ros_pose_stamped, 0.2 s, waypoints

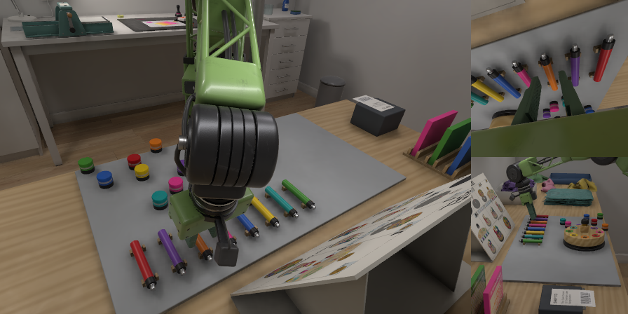R 1063 53 44, -26 -17 -95, 55 -84 0, 33. Base. Camera 1386 93 442, -82 3 -57, -1 100 6
pose: {position: {x: 1.0630, y: 0.0528, z: 0.0443}, orientation: {x: 0.947, y: 0.281, z: -0.149, w: 0.044}}
gripper: {position: 0.0331}
base: {forward: 0.0000, left: 0.0000, turn_left: 0.000}

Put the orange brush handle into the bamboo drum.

pose: {position: {x: 1.0577, y: 0.0489, z: 0.0255}, orientation: {x: 0.947, y: 0.281, z: -0.149, w: 0.044}}
gripper: {position: 0.0294}
base: {forward: -0.0001, left: 0.0000, turn_left: 0.000}
